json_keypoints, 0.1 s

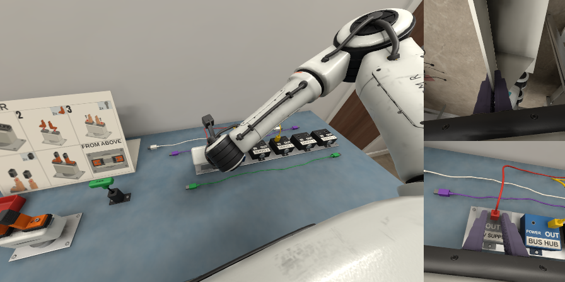R 477 -135 913, 65 -8 -76, -11 -99 0, 28. L 18 616 809, -21 -49 -85, 96 5 -27, 3. Base. Head -20 46. Camera 146 -27 1332, 65 -24 -72, -34 -94 0
{"right": {"points": [398.7, -125.8, 1003.8, 479.6, -111.2, 913.2, 474.1, -158.7, 913.2]}, "left": {"points": [43.9, 674.8, 910.3, 29.1, 616.8, 805.6, 7.2, 615.8, 811.8]}, "base": [0.0, 0.0, 0.000], "head": [-0.351, 0.800]}

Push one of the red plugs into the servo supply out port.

{"right": {"points": [399.1, -126.3, 1004.8, 479.7, -111.5, 914.0, 474.3, -159.0, 914.0]}, "left": {"points": [43.8, 674.8, 911.1, 27.8, 616.7, 806.8, 8.2, 615.8, 812.4]}, "base": [-0.1, 0.0, 0.000], "head": [-0.349, 0.799]}
